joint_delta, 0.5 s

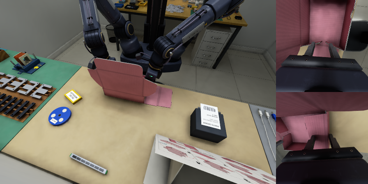R joints 21 22 24 109 -23 52 22, 422 -205 71, 2 19 -98, -11 -98 -19, 49. L joints -4 39 30 101 -33 47 -46, 448 -8 75, 8 -27 -96, -99 10 -11, 48. Torso joints 430. Base. Camera 906 7 554, -64 -8 -76, -14 99 2

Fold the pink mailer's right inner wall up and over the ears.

R425548467502360516637487 L498514488502491500504505 B500500500
